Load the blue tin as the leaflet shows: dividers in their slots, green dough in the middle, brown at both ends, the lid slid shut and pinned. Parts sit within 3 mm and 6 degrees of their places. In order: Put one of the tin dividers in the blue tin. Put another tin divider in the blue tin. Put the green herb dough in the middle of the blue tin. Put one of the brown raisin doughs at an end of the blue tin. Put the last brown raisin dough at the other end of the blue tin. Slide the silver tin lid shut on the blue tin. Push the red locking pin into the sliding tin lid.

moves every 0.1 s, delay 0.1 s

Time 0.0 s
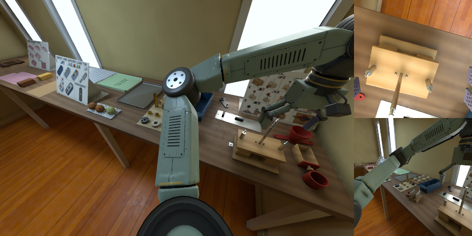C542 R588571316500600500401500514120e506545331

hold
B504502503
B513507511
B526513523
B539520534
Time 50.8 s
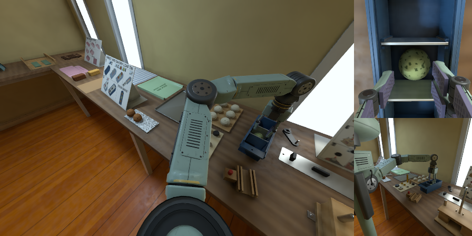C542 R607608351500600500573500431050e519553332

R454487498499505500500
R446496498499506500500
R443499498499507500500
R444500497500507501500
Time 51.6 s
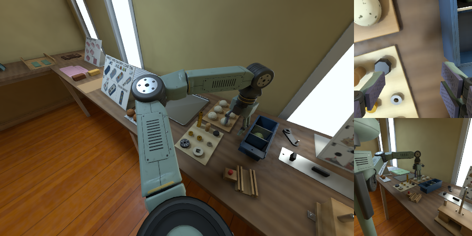C542 R567604348500600500560500420070e482550329

R443500498499507501500
R444501498499507501500
R444501499499507501500
R443500501500507501500
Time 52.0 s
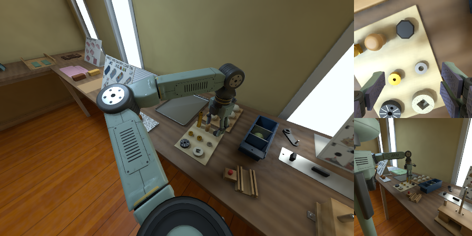C542 R540604347500600500550500414070e455554318

R445500504500507500500
R445501508499507500500
R445501511499507501500
R445500515500507501500e474503472
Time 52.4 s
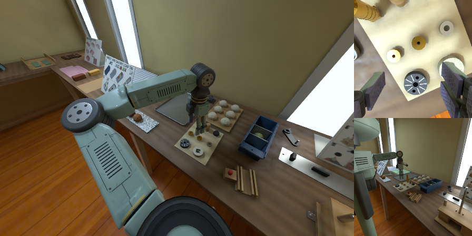C542 R517604350500600500541500409070e440559306

R448500518500507501500e479494472
R449500522500507501500e484497478
R451500525500507500500e488504485
R450501527500507500500
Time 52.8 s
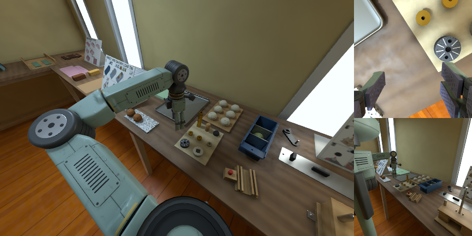C542 R499604357500600500533500405070e434558298

R451501525500507501500
R451501525500507501500e496492490
R451500526501507501500e498489492
R451499526501506501500
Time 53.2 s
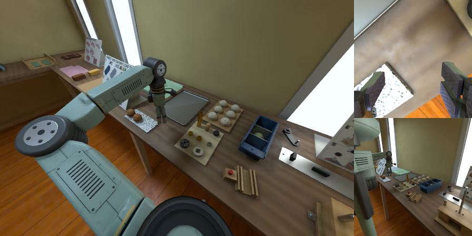C542 R476604369500600499522499402070e430558293

R450500527501507500500
R450501527500507500500
R452501526501507501500
R454506525501507501500
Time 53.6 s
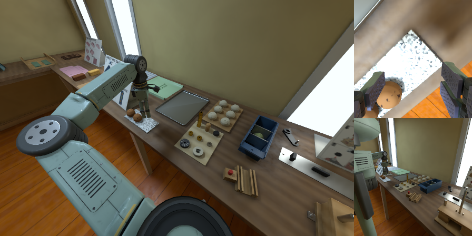C542 R457604379501600499513499401070e430559294

R458513523501506501500
R470521517501504501500
R484523510501502501500
R495516504
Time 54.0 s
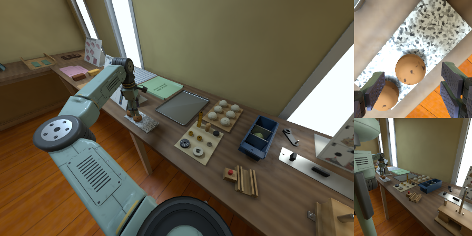C542 R441612387501600500505499400070e432564298

hold
hold
hold
hold
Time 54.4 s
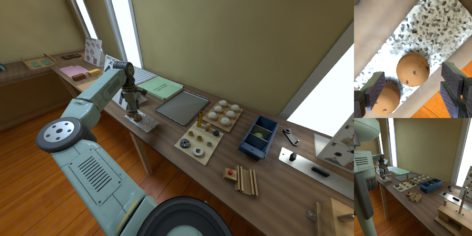C542 R441613387500600500505500400070e432565298

R498509500
R496518500
R497522500
R499518500
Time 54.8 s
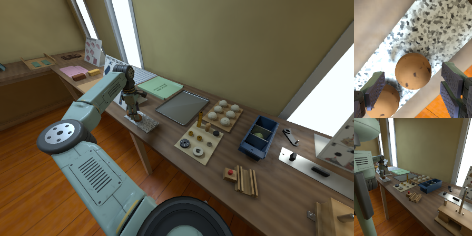C542 R440619387500600500505500400070e431568298

R500510500
R500504500
hold
R500500500500500500473
hold
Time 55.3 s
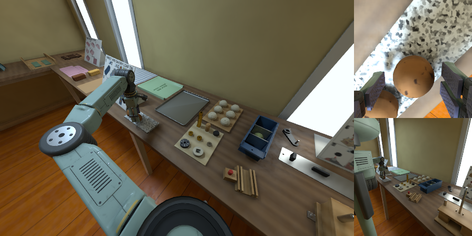C542 R440622387500600500505500400070e431569298

hold
hold
hold
hold
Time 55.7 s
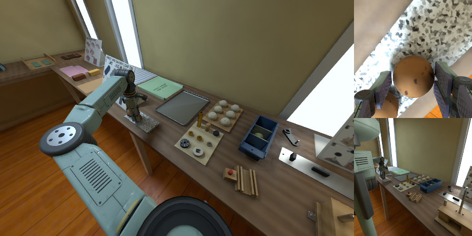C542 R440622387500600500505500400052e431569298

hold
hold
hold
hold
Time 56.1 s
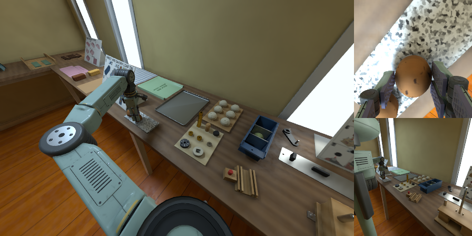C542 R440622387500600500505500400046e431569298

R500489500500500500497
R500475500
R501458500
R501449500
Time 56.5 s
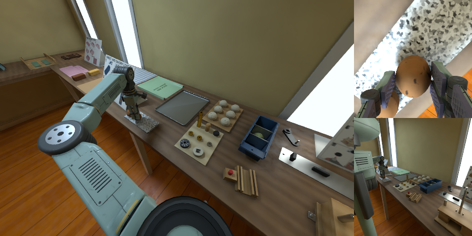C542 R440615387500600500505500400045e432564298

R502444500
R507444500
R522454498500498500500
R538466496500495500500
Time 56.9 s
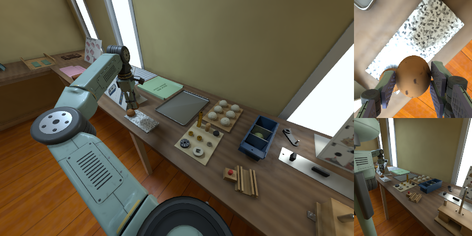C542 R442592387500600500506500400044e437553300

R549483493499494500500
R556493493499493500500
R557500493500493500500
R558500493500493500500
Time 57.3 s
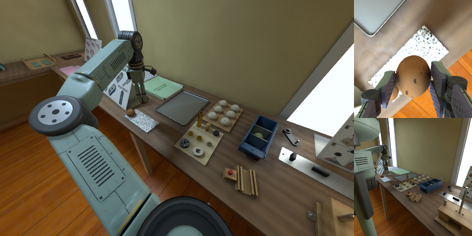C542 R463586385500600500515500401044e439550301

R558500493500493499500
R558500493500493499500
R557500493500493499500
R557500493499493500500
